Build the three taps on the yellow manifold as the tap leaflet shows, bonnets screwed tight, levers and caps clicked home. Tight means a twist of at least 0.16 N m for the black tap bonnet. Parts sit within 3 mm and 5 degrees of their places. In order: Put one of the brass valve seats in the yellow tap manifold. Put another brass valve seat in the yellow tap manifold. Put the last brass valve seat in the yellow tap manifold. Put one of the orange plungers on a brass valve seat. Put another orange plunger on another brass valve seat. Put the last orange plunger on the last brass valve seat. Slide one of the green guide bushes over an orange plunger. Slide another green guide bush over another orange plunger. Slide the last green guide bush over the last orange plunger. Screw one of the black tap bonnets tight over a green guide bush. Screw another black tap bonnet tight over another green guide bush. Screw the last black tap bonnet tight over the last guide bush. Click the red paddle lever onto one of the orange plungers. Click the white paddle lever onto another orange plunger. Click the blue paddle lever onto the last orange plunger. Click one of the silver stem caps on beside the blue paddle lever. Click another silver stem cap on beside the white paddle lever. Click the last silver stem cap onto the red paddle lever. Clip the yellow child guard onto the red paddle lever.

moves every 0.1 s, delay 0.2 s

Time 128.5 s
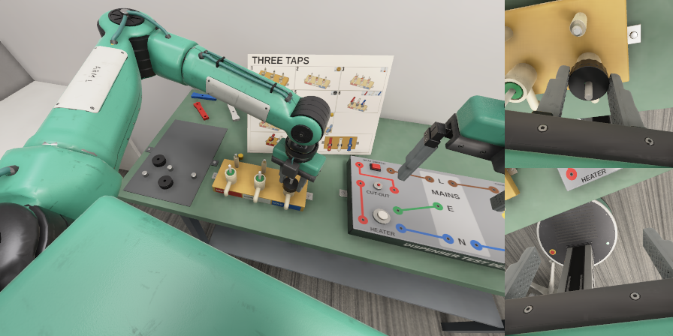C552 R571565293499600500591501458110e647524243 L525619331500600500568500427040e440543363 E525552

L497499499499558500500e499501500
L497499499500558501500
L497499500500559501500
L497499500500559500500e499501500
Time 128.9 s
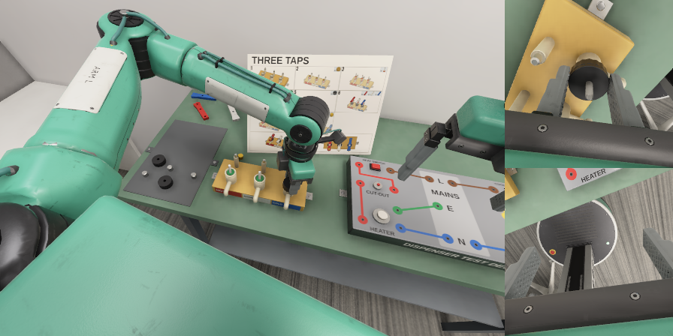C552 R571565293499600500591501458110e647524243 L525619331500600500489500401040e440544363 E525552

L497499500500559500500
L498499500500558501500e502499500
L498499500500558501500
L498499501500558500500e499499500
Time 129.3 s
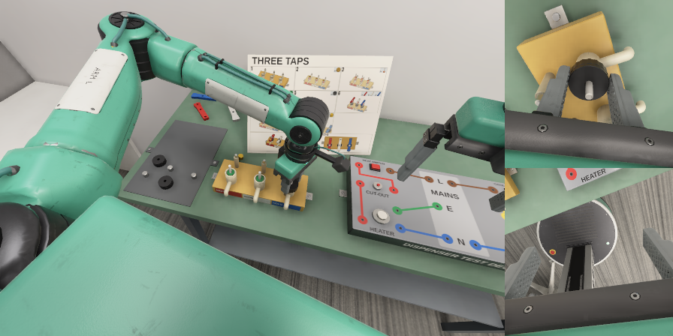C552 R571565293499600500591501458110e647524244 L525619331500600500416500445040e440544363 E525552

L498499501500559500500
L498499501500559500500
L498499501500558500500e500500500
L499499501500559500500
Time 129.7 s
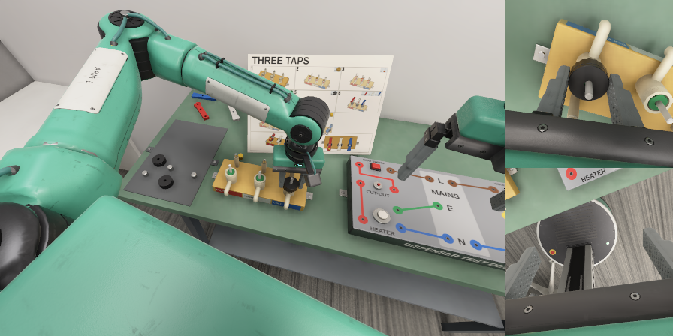C552 R571565293499600500591501458110e647524244 L525619331500600499404500528040e440544363 E525552

L499499501500558500500
L499499501500558499500e499501500
L499499500500557499500
L499499500500548500500
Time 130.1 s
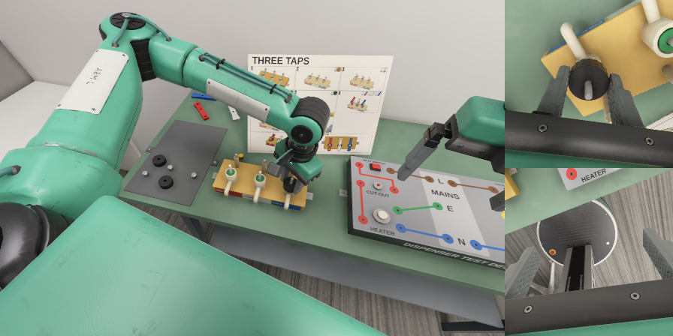C552 R571565293499600500591501458110e647524244 L525619331500600500459500591040e440545363 E525552

L499499500500534500510e500499500
L499499500500507500500
L499499499500479500500
L499499499500459500500
